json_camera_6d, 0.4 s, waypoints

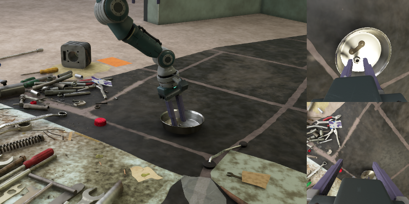R -27 -377 1585, -2 93 37, 100 2 2, 80. L 84 61 1424, 23 88 42, 78 -43 46, 27. Camera 624, 2 -93 -37
{"right": {"position": [-0.027, -0.377, 1.585], "rotation": [-0.009, -0.372, 0.928, 1.000, 0.017, 0.017], "gripper": 0.080}, "left": {"position": [0.084, 0.061, 1.424], "rotation": [-0.584, -0.224, 0.780, 0.778, -0.427, 0.461], "gripper": 0.027}}

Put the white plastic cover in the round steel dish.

{"right": {"position": [-0.028, -0.377, 1.585], "rotation": [-0.009, -0.371, 0.929, 1.000, 0.017, 0.017], "gripper": 0.080}, "left": {"position": [0.036, 0.010, 1.434], "rotation": [-0.597, -0.272, 0.755, 0.786, -0.388, 0.482], "gripper": 0.063}}
